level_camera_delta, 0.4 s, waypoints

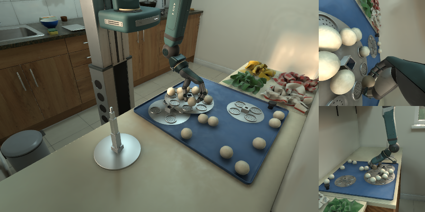R 160 436 658, -6 83 -55, 98 -4 -17, 34, tips 15 20 124, 21 69 125, 4 70 125. Base. Camera 494, 2 59 81, 100 -3 0

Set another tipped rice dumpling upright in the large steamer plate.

R508498500523521491485t499504499i500497499m500498499 B500500499
